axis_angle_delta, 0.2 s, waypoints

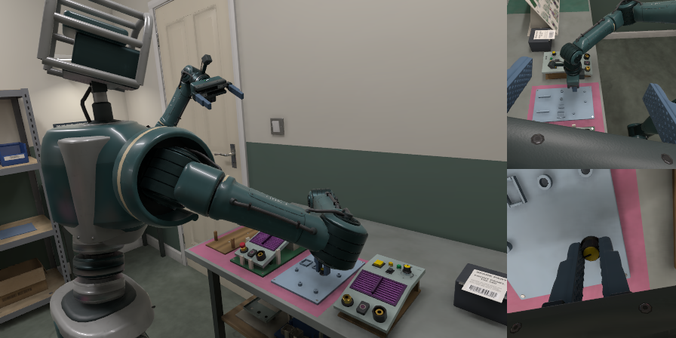R 468 -254 52, 2 1 -100, -4 -100 -1, 16. L 423 65 541, -7 -90 -43, -97 17 -19, 110. Base. Camera -222 -724 547, 67 71 -22, 71 -70 -7

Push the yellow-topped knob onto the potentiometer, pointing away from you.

right position: 0.4 0.8 4.0; rotation: -0.02 -0.01 -1.00 14.5; gripper: 0.0
left position: 0.0 0.0 0.0
base: 0.0 0.0 0.0
